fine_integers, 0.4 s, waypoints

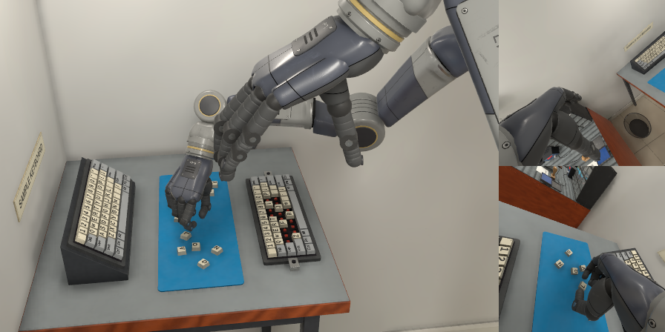R 597 -205 34, -1 0 -100, 42 91 0, 11, tips 18 29 107, 17 65 108, 6 44 74, -10 40 66, -21 39 59. L 454 274 474, 0 0 -100, -100 0 0, 96, tips 15 12 123, 21 -106 124, 4 -106 125, -12 -107 122, -28 -104 102. Base. Camera 498 743 750, -1 -85 -52, -100 1 0
59690,-20524,3402,-6758,-30563,-40,1080,1766,2875,10668,1743,6530,10775,606,4379,7393,-983,4007,6615,-2149,3893,5927,45430,27375,47450,22197,-22198,-15,9600,1509,1202,12308,2107,-10566,12423,402,-10620,12530,-1250,-10691,12154,-2810,-10438,10221,0,0,0

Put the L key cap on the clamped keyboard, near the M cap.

62241,-19923,314,-8242,-30295,70,1042,1770,2826,10746,1727,6488,10841,573,4324,7352,-987,4004,6566,-2127,3895,5932,45374,27439,47453,22194,-22188,1,9600,1509,1202,12308,2107,-10566,12423,402,-10620,12530,-1250,-10691,12154,-2810,-10438,10221,36,51,4
